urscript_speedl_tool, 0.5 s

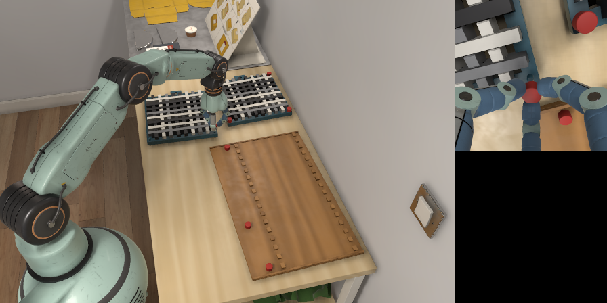R -48 1016 1112, 0 100 0, 83 0 -56, 13, tips 0 -14 146, 14 7 146, -12 7 146. Base. Camera 1073, 0 72 69, 100 0 0

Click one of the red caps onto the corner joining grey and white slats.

speedl(in_tool([0.002, -0.004, 0.012, 0.00, 0.00, 0.01]), a=5)
rq_move(255)
set_thumb([0.000, 0.000, 0.000])
set_index([0.000, 0.000, 0.000])
set_middle([0.000, 0.000, 0.000])
set_base([0.000, 0.000, 0.000])
